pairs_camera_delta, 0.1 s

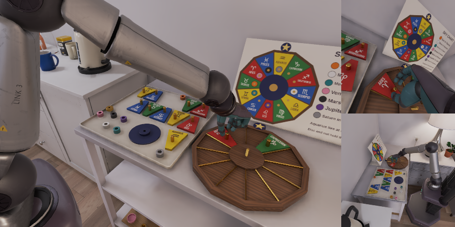R 181 52 639, 3 78 63, 78 -41 47, 26, tips 15 27 124, 24 67 125, 7 68 126, -10 41 62, -21 39 57. Base. Camera 462, -3 -84 -55

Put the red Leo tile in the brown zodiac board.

position x=-23 y=-29 z=+11 rotation rx=-1.3 ry=+6.8 rz=+5.2 grip=+1 thumb thumb_x=+0 thumb_y=-1 thumb_z=+0 index index_x=+0 index_y=+0 index_z=+0 middle middle_x=+0 middle_y=+0 middle_z=+0 ring ring_x=+0 ring_y=+0 ring_z=+1 little little_x=+1 little_y=+0 little_z=+2 | base forward=+0 left=+0 turn_left=+0.0
